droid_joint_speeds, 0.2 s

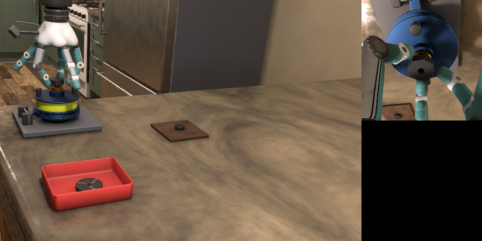R joints -17 30 119 0 31 8, 494 135 124, 0 -1 -100, 99 17 -1, 42, tips 0 -29 146, 112 -36 130, 17 24 147, -17 23 146, -113 -37 129. Torso joints 865. Base. Camera -59 -788 421, 71 62 -34, 68 -72 10

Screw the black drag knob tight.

[-0.01, 0.00, 0.00, -0.02, 0.00, -1.90, 0.73, 0.000, 0.000, 0.000, 0.000, 0.000, 0.000, 0.000, 0.000, 0.000, 0.000, 0.000, 0.000, 0.000, 0.000, 0.000, 0.000, 0.000, 0.000, 0.00]
